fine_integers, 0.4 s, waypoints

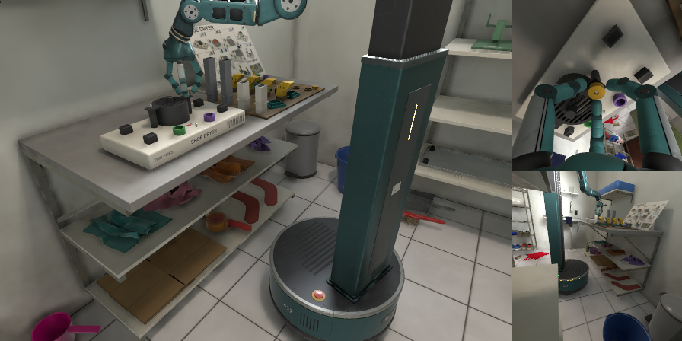R 387 367 927, -5 -3 -100, -88 -48 5, 36, tips 0 -27 153, 22 13 152, -22 13 152. Base. Camera -515 821 1199, 67 -54 -50, -64 -77 -2
38690,36742,92663,26564,-15828,-386,3583,0,-2676,15268,2245,1296,15185,-2248,1298,15234,0,0,0

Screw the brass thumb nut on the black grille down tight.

38641,36687,92566,27050,-15959,49,3627,0,-2675,15273,2286,1289,15195,-2243,1322,15257,0,0,3
